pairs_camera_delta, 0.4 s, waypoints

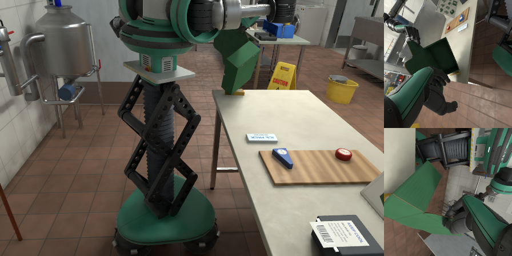R 257 -500 1407, -20 18 96, -82 51 -26, 0, tips 16 39 124, 17 51 125, 6 45 63, -10 43 56, -22 41 51. L -16 -526 1586, 13 76 63, -74 -35 57, 52, tips 15 -13 124, 21 -80 125, 4 -80 125, -12 -81 121, -27 -82 110. Base. Camera 1402, 3 -87 -49

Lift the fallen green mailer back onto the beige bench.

R: position x=+109 y=+76 z=-57 rotation rx=+11.6 ry=-19.1 rz=+0.4 grip=+1 thumb thumb_x=+3 thumb_y=+21 thumb_z=-9 index index_x=+3 index_y=-22 index_z=-11 ring ring_x=+0 ring_y=+0 ring_z=+0 little little_x=+1 little_y=+0 little_z=+0 | L: position x=+0 y=+0 z=+0 grip=-1 thumb thumb_x=+0 thumb_y=+0 thumb_z=+0 ring ring_x=+0 ring_y=-1 ring_z=+0 little little_x=+0 little_y=+1 little_z=+0 | base forward=+0 left=+0 turn_left=+0.0
